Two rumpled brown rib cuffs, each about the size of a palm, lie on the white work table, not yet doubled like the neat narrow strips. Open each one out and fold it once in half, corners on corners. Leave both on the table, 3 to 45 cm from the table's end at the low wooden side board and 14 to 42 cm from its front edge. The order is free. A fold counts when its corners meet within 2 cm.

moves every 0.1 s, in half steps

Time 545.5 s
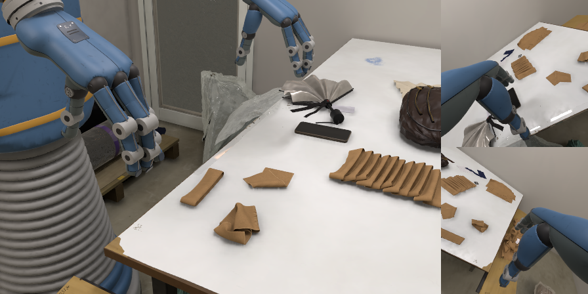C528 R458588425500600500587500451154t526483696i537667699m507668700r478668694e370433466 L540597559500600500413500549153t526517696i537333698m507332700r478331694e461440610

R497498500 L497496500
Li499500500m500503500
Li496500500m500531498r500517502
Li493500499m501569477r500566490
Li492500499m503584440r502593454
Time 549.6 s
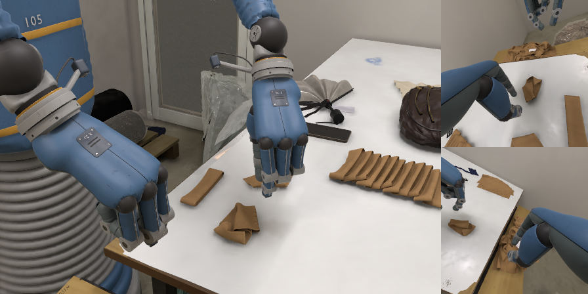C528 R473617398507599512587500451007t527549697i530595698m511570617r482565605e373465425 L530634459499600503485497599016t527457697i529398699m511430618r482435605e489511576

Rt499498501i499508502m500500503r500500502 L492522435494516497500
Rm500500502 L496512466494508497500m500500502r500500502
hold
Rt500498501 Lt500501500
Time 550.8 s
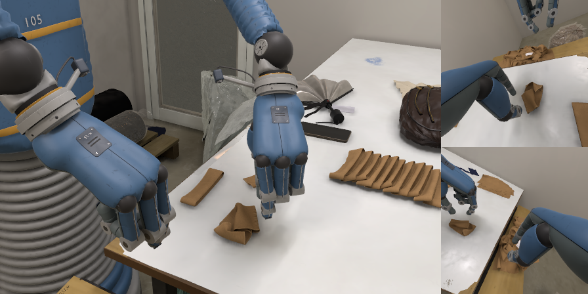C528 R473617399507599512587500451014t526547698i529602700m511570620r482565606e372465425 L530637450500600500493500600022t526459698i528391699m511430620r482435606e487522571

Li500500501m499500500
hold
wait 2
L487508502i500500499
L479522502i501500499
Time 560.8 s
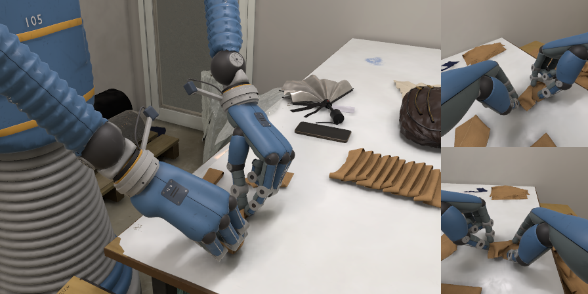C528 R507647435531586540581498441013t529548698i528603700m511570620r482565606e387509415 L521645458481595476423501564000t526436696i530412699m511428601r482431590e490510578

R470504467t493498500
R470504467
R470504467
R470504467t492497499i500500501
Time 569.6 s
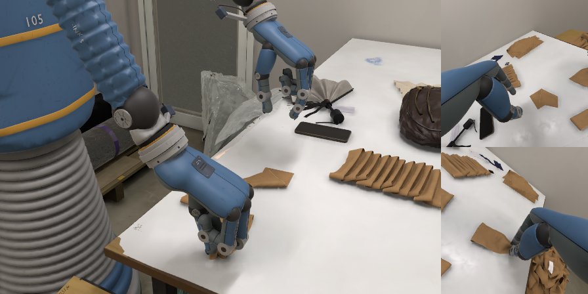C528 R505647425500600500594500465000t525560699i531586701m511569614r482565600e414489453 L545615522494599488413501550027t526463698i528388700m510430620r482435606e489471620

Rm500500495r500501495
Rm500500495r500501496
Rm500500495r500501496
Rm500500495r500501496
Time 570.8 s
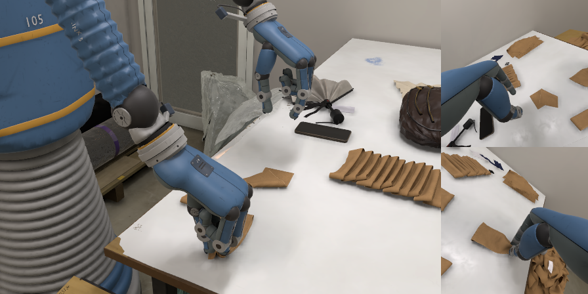C528 R504645425500600500594500465000t525560699i531586701m511572601r481569590e413488453 L545615522494599488413501550027t526463698i528388700m510430620r482435606e489471620

R497408500500502500500
R496382502500504500500
R494370503501506501500
R492374506501508501500
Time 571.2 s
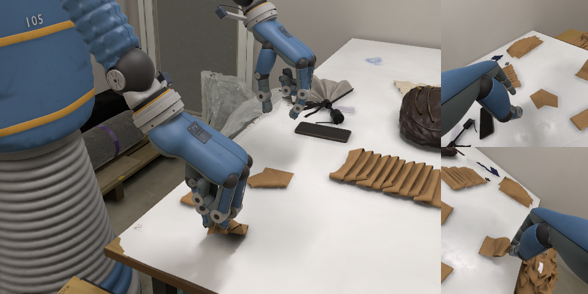C528 R504627425501600499593499463000t525560699i531586701m511572601r481569590e409476456 L545615522494599488413501550027t526463698i528388700m510430620r482435606e489471620

R493394513501510501500
R497426524501510501500
R507468539500508503500
R516502553500506503500
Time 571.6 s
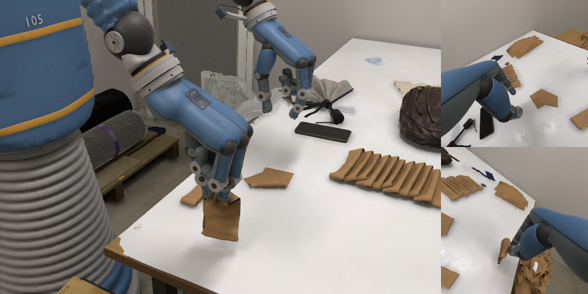C528 R504616429501600500591499458000t525560699i531586701m511572601r481569590e407465465 L545615522494599488413501550027t526463698i528388700m510430620r482435606e489471620

R524526566
R527534571
R531534572
R528532570500500500500
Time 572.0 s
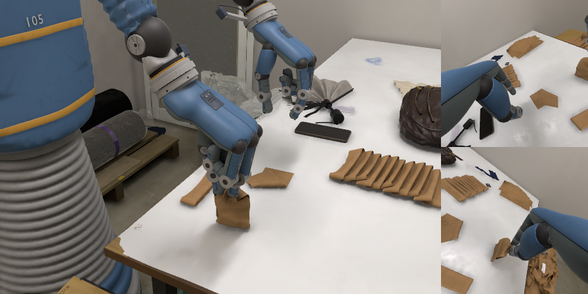C528 R510622440500600500590500457000t525560699i531586701m511572601r481569590e413469476 L545615522494599488413501550027t526463698i528388700m510430620r482435606e489471620

R524530563
R518522549
R511512529
hold
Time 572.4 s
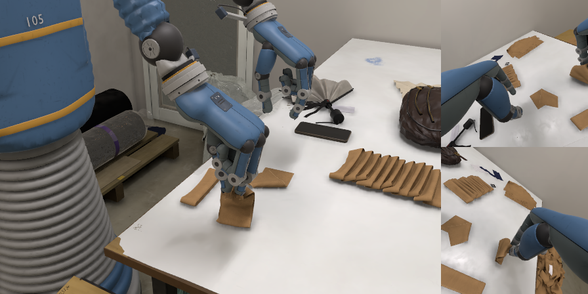C528 R513626448499600500590501457000t525560699i531586701m511572601r481569590e418473485 L545615522494599487413501550027t526463698i528388700m510430620r482435606e489471620

hold
hold
hold
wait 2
R496498496
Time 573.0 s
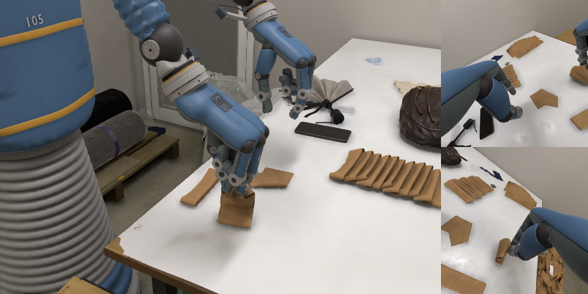C528 R513626448500600500590500457000t525560699i531586701m511572601r481569590e418473485 L545615522494599488413501550027t526463698i528388700m510430620r482435606e489471620

hold
hold
hold
hold
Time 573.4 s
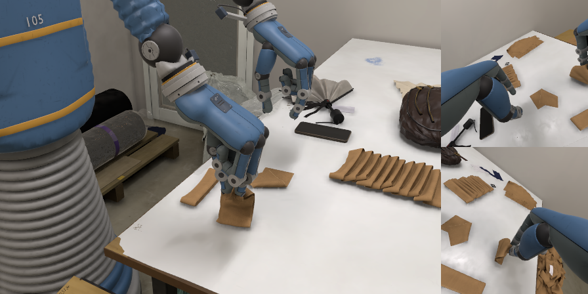C528 R513626448500600500590500457000t525560699i531586701m511572601r481569590e418473484 L545615522494599487413501550027t526463698i528388700m510430620r482435606e489471620

R499506507500498500500
R503516514500494500500
R507530525500490500500
R511540529500486500500
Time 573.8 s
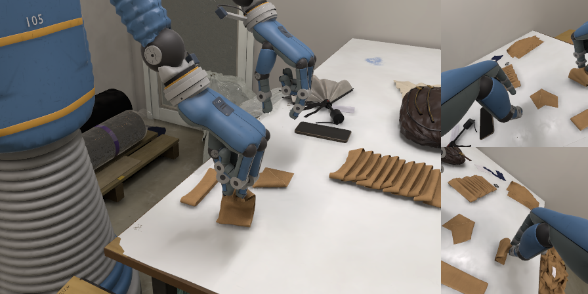C528 R514630450499600500592501460000t525560699i531586701m511572601r481569590e419475484 L545615522494599487413501550027t526463698i528388700m510430620r482435606e489471620

R510546528501486499500
R508548521500488497500
R502544507500492497500
R496542496
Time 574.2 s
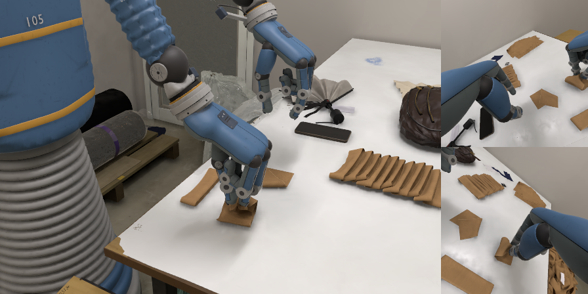C528 R515638454499600500594501466000t525560699i530586701m511572601r481569590e421481481 L545615522494599487413501550027t526463698i528388700m510430620r482435606e489471620

R491538483
R489534476
R488528475
R488520478
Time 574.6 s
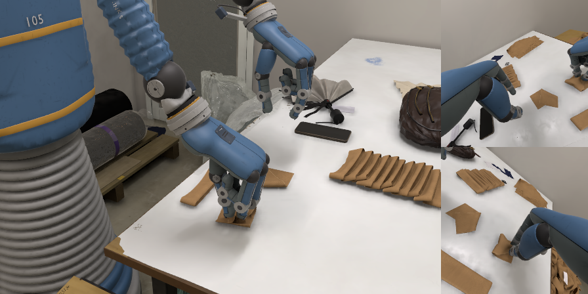C528 R514644450499600500594501466000t525560699i530586701m511572601r481569590e422486476 L545615522494599487413501550027t526463698i528388700m510430620r482435606e489471620

R492510485
hold
hold
hold
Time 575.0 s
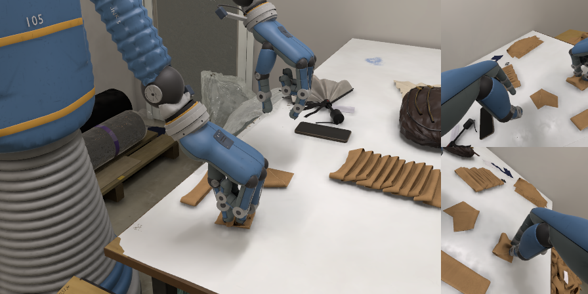C528 R514645449500600500594500466000t525560699i530586701m511572601r481569590e422488474 L545615522494599487413501550027t526463698i528388700m510430620r482435606e489471620

Rt502518495
Rt502510496i501491497m500499504r500498504
Rt501495498i499507499m500499509r501496510
Rt501485499i497519500m500497513r500498510
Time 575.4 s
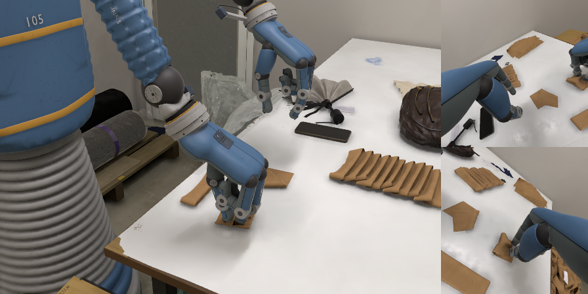C528 R514645449500600500594500466000t526558698i530589700m511571608r482566597e422488474 L545615522494599487413501550027t526463698i528388700m510430620r482435606e489471620

Rt501483500i497525501m500499514r500499509
Ri498515499m500498507r500499508
Rt500496500i500503499m500500504
Rm500501502
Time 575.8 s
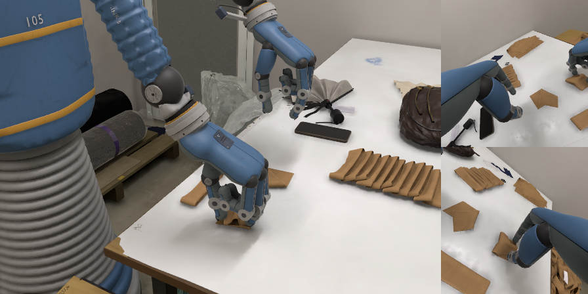C528 R514645449500600500594500466019t526543698i528607700m511569619r482564606e422488474 L545615522494599488413501550027t526463698i528388700m510430620r482435606e489471620

hold
Ri500499500
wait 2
R496494499
R494478497
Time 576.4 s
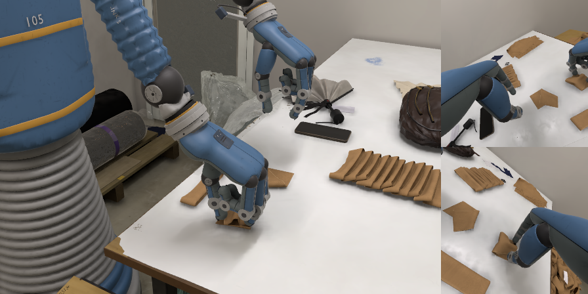C528 R514645449500600500594500466019t526544698i528606700m511570620r482564607e422488474 L545615522494599487413501550027t526463698i528388700m510430620r482435606e489471620

R491458492
R482434478
R469422463
R461426451
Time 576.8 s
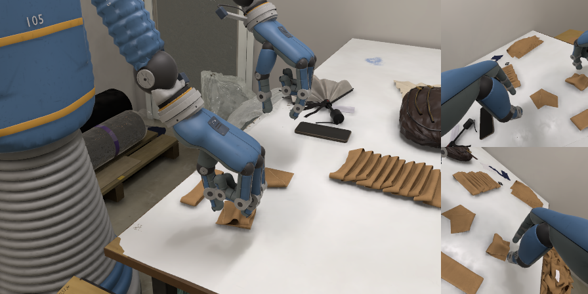C528 R511635445501600499594499466019t526544698i528606700m511570620r482564607e419480473 L545615522494599488413501550027t526463698i528388700m510430620r482435606e489471620

R458440451
R469462463
hold
hold
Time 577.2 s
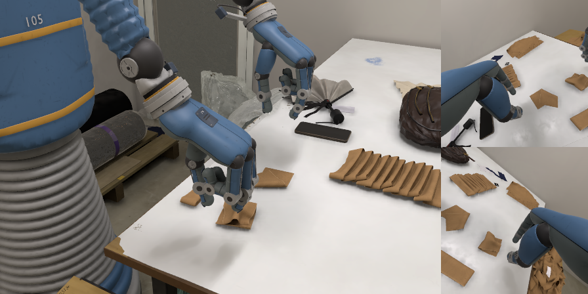C528 R507629439500600500594500466019t526544698i528606700m511570620r482564607e413474466 L545615522494599488413501550027t526463698i528388700m510430620r482435606e489471620

hold
hold
hold
hold
hold
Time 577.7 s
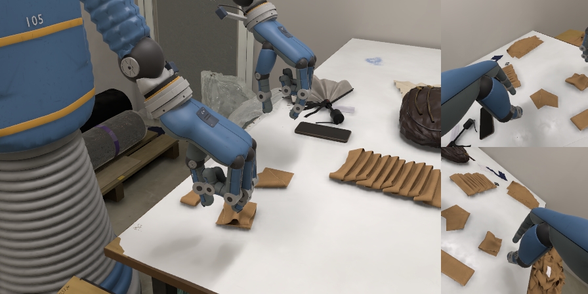C528 R506629440500600500594500466019t526544698i528606700m511570620r482564607e413473466 L545615522494599487413501550027t526463698i528388700m510430620r482435606e489471620

R497496497
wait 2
R506506520502498504500
R516516542505498510500
R528526567505500515500
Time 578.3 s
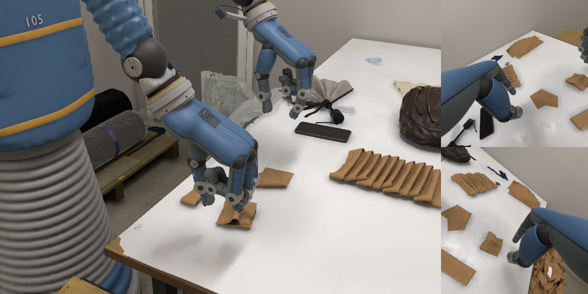C528 R507630442498600501594503467019t526544698i528606700m511570620r482564607e414475467 L545615522494599488413501550027t526463698i528388700m510430620r482435606e489471620

R536530576505500518500
R539532582505500518500
R534534578504500517500
R525538558503500511500
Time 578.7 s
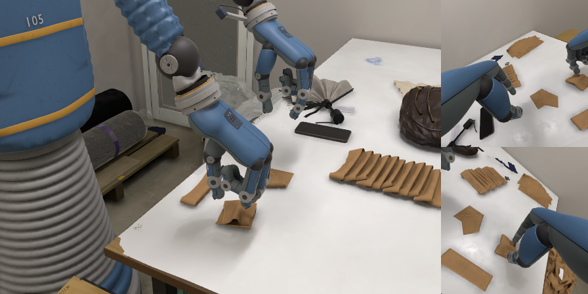C528 R513636454486599505593515467019t526544698i528606700m511570620r482564607e421482478 L545615522494599487413501550027t526463698i528388700m510430620r482435606e489471620

R513540536
R505540515
R499536504
R497524500500500497500
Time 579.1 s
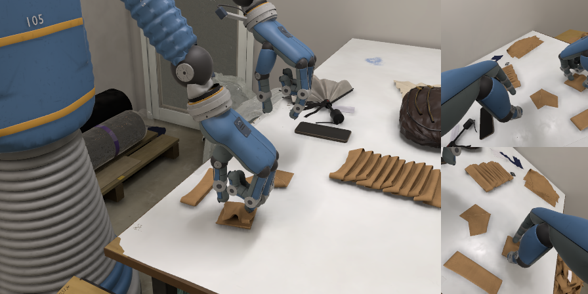C528 R515643459483598506593518467019t526544698i528606700m511570620r482564607e425489482 L545615522494599487413501550027t526463698i528388700m510430620r482435606e489471620

hold
hold
R494498500
R494480497i499501500
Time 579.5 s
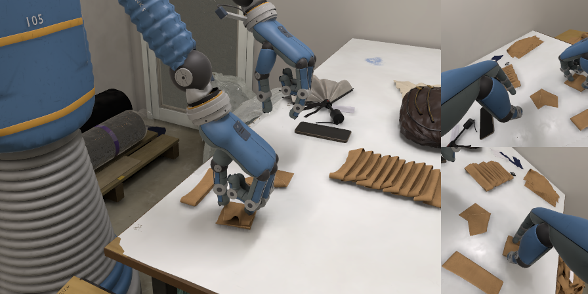C528 R515645459484599505593517467018t526544698i528605700m511570620r482564607e425490482 L545615522494599487413501550027t526463698i528388700m510430620r482435606e489471620

R490464491
R477456468i499501500
R465464446
R464488442
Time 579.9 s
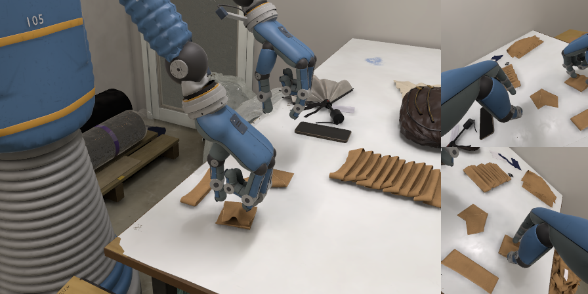C528 R513639455484599505593517467019t526544698i528606700m511570620r482564607e422484479 L545615522494599487413501550027t526463698i528388700m510430620r482435606e489471620

R471514452
R482532472
R491538489
R496526499
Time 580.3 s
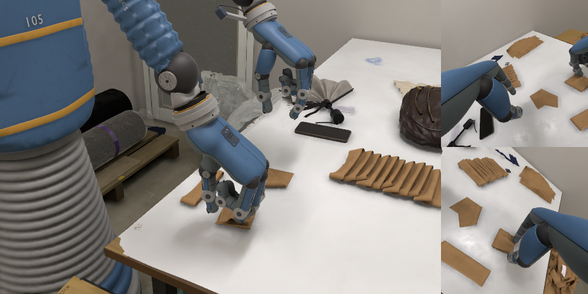C528 R509643449484598506593518468019t526544698i528606700m511570620r482564607e421487472 L545615522494599488413501550027t526463698i528388700m510430620r482435606e489471620

hold
hold
R494496500i500501500
R496480496
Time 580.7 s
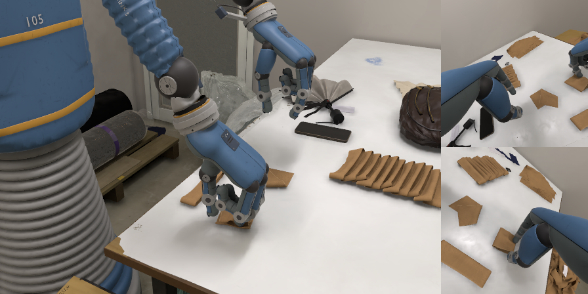C528 R509645449484599506593517467019t526544698i528606700m511570620r482564607e422488473 L545615522494599487413501550027t526463698i528388700m510430620r482435606e489471620

R495460490
R492438473
R485424457
R482426443
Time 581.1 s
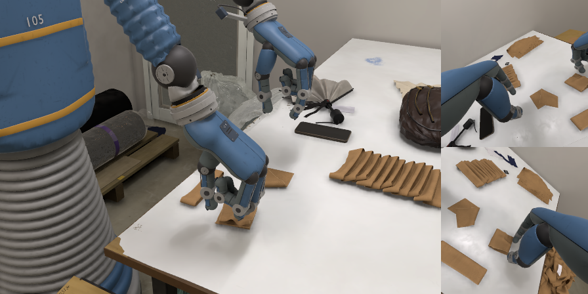C528 R509637446484599505593517467019t526544698i528606700m511570620r482564607e419482471 L545615522494599488413501550027t526463698i528388700m510430620r482435606e489471620

R482438440
R485460457
R490480475
hold
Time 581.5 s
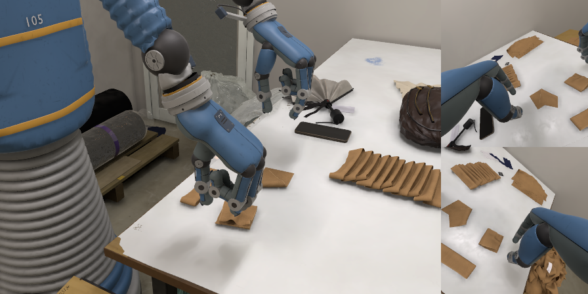C528 R506630438484599506593517468019t526544698i528606700m511570620r482564607e414477465 L545615522494599488413501550027t526463698i528388700m510430620r482435606e489471620

hold
hold
hold
R478486488501504496500t500501500i500499500 L498518485504500498500t500498500i500501500
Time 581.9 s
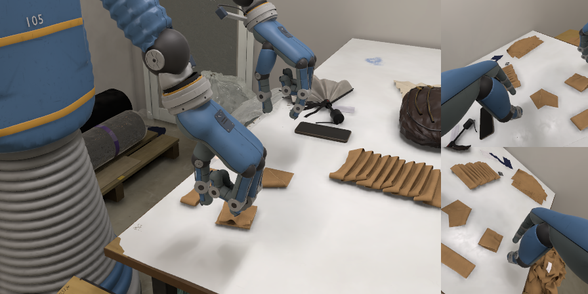C528 R506629438484598506593517467019t526544698i528606700m511570620r482564607e414477465 L545615522494599487413501550027t526463698i528388700m510430620r482435606e489471620

R458474475502508491500t500505499i500495499m500500497r500500498 L499540466507500495500
R432458456504514484500t500501500i500499500m500500499r500500499 L499570445512500492500t500499500e509556384
R413448444508518480500t500505499i500496499m500500498r500500498 L498586431515500489500e506570364
R401442439509520478500t500500501i500500501m500500502r500500501 L500586429516500488500e500572364
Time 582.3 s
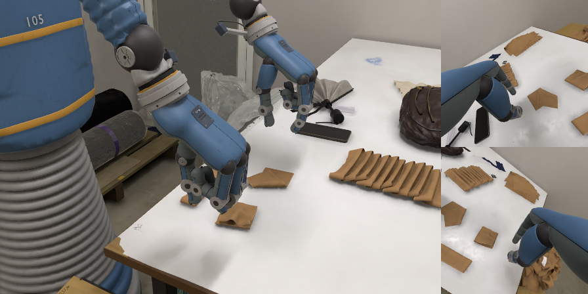C528 R498624433492599507592510462014t526547698i528603699m511570618r482564605e406469459 L546624515496600493413500550025t526461698i528389700m510430620r482435606e490477607

R400442438509520478500t500503500i500498500m499500500r500501500 L499574439515500489500
R411448446508518483500t500499501i500501501m500500501r500500501 L500546462
R427458458507514487500t500499500m500500501r500500501
R452472475505510494500m500500501
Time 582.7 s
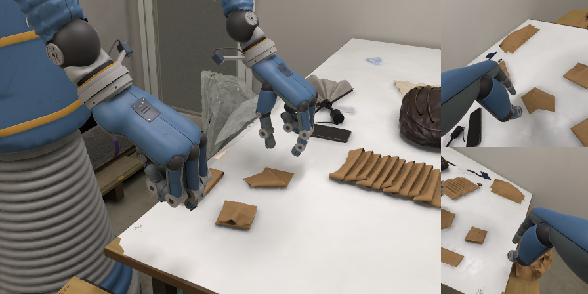C528 R484616424506599511588500452014t526547698i528603700m511570619r482565606e390459446 L546634508500600501413500550025t526461698i528389700m510430620r482435606e489484593

hold
L500498503
hold
hold
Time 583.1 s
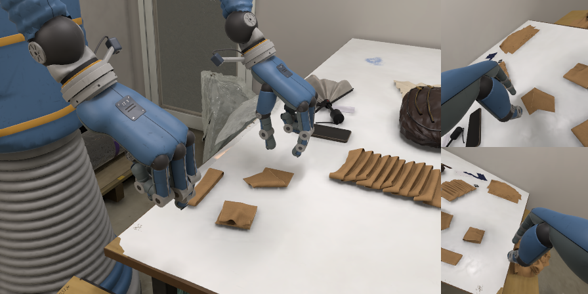C528 R481614422507599512587500450014t526547698i528604700m511570620r482565607e386458443 L547634507501600500413501550025t526461698i528389700m510430620r482435606e489484593

hold
hold
hold
R502496507 L499496507
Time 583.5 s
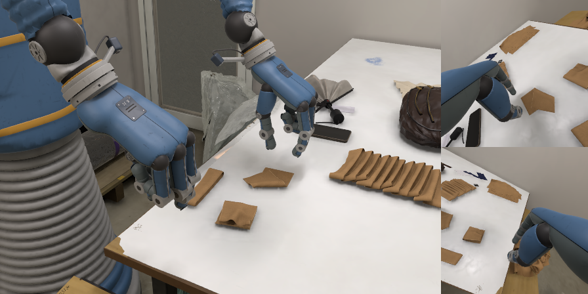C528 R481614422507599512587500450014t526547698i528604700m511570620r482565607e386458443 L547634507501600500413501550025t526461698i528389700m510430620r482435606e490484593

hold
hold
L497498506
hold
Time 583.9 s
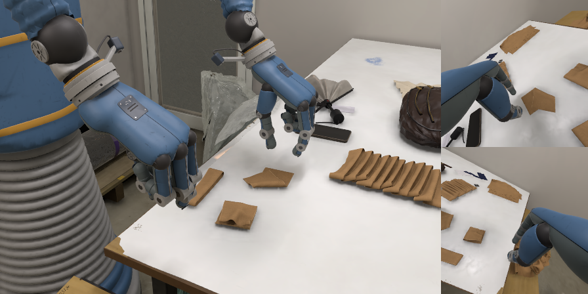C528 R482614422506599512587501450014t526547698i528604700m511570620r482565607e387458444 L547634508501600500413501550025t526461698i528389700m510430620r482435606e490484594

R499494501
hold
L496500502
L493512496
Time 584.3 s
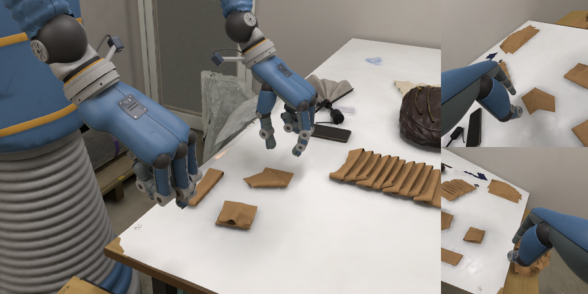C528 R482614422506599512587501450014t526547698i528604700m511570620r482565607e387458444 L547634508501600500413501550025t526461698i528389700m510430620r482435606e490484594

L490528488
L486542482
L485548481
L488544486
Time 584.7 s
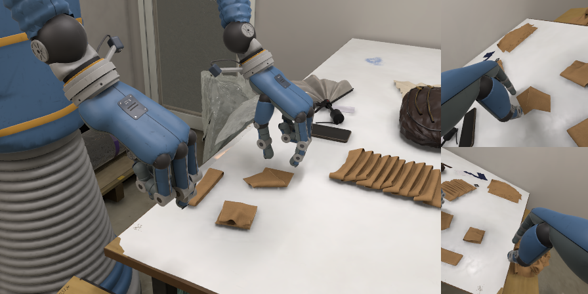C528 R482614422506599512587500450014t526547698i528604700m511570620r482565607e387458444 L545641505500600500413500550025t526461698i528389700m510430620r482435606e491489591

L491540495
L497532500
R499496504 L497526503
L497514503
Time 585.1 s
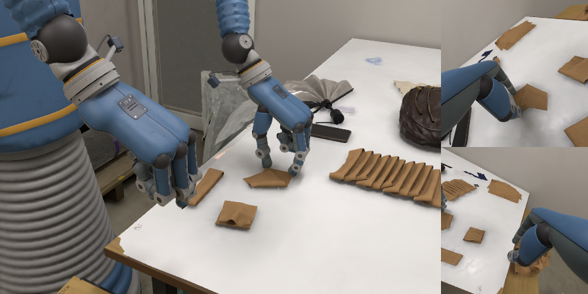C528 R482614422507599512587500450014t526547698i528604700m511570620r482565607e387458444 L544647504501600500413501550026t526461698i528389700m510430620r482435606e492495590

hold
hold
hold
Lt500495500i500506500
hold
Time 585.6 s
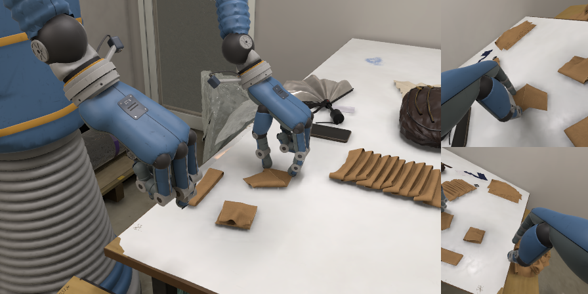C528 R482614423506599512587501450014t526547698i528604700m511570620r482565607e387458444 L544647504500600500413500550023t526459698i528391700m510430620r482435606e492495590

Li500507500
Lt500496500i500507500
Lt500496500i500507500
L496502504t500496500i501508499
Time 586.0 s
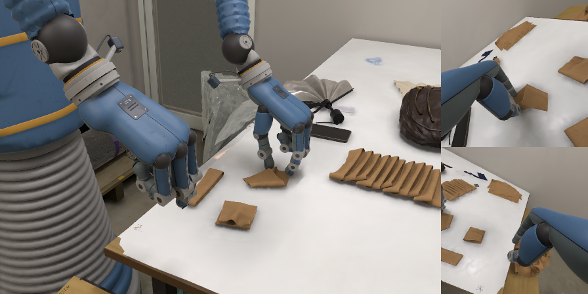C528 R482614423506599512587501450014t526547698i528604700m511570620r482565607e387458444 L545647504501600500413501550014t526455698i528399701m510430620r482435606e492496590

Lt500496500i501508499
Lt500495500i501507500
Lt500495500
Lt500495500i500505500
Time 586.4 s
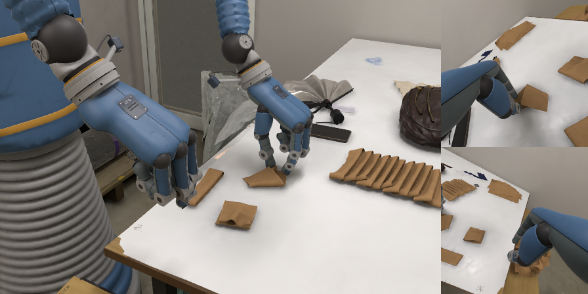C528 R482614423506599512587501450014t526547698i528604700m511570620r482565607e387458444 L544647504501600500413501550005t526450698i529407701m510430620r482435606e492495590

Lt500495500i501507500
Lt500495500
Lt500495500i501507500
Lt500495500i501507499
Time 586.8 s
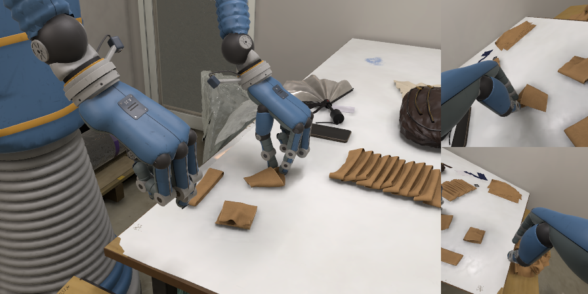C528 R482614423506599512587501450014t526547698i528604700m511570620r482565607e387458444 L544647504501600500413501550000t526444698i530414701m510430620r482435606e492496590

Lt500495500i501506499
Lt500494500
Lt500497499
Lt501492498i501508498m500500498r500500498
Lt501487496i502514495m500501495r500500495
